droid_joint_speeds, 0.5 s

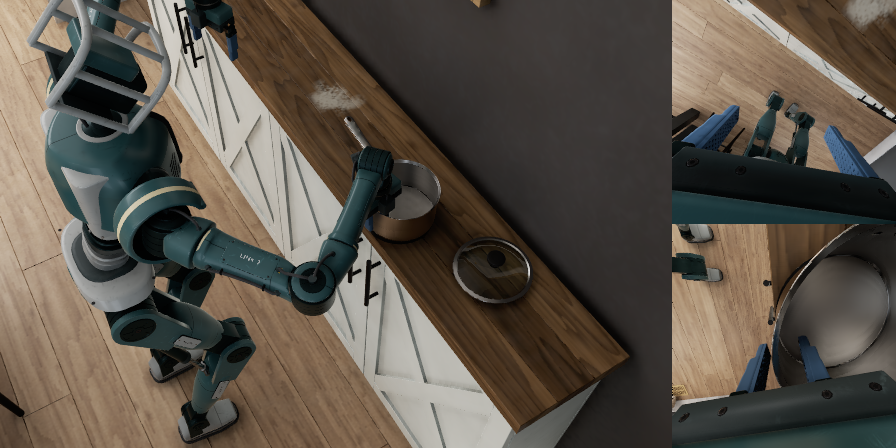R joints 79 57 -72 97 -97 95 -61, 495 -305 982, 8 2 -100, 98 17 8, 37. L joints 122 52 -87 111 -60 108 -96, 362 213 1176, 0 0 -100, 34 -94 0, 110. Torso joints 397. Camera -89 -1110 2298, 30 51 -80, 86 -51 0

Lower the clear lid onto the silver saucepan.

[0.12, -0.02, 0.06, -0.02, 0.07, 0.15, 0.02, 0.63, 0.00, 0.00, 0.00, 0.00, 0.00, 0.00, 0.00, 0.00, 0.000]
